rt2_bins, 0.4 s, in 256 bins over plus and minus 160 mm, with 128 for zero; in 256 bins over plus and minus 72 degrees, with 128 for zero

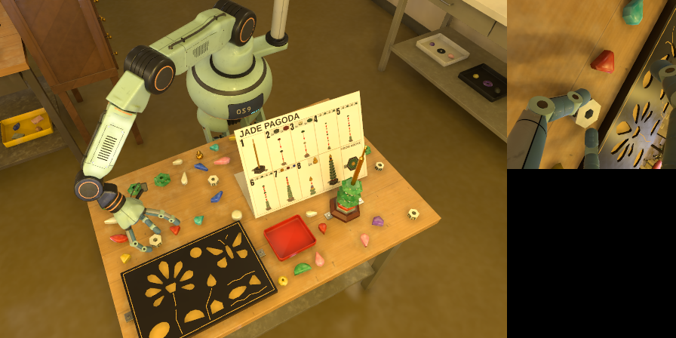R 383 -462 26, 41 45 -79, 88 5 48, 78, tips 0 -10 147, 66 38 147, -47 27 146. Base. Camera 991 -418 1029, -55 26 -79, 44 90 -2

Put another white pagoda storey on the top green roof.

0 130 130 125 128 128 128 115 128 128 128 128 128 128 128 128 128 128 128 128
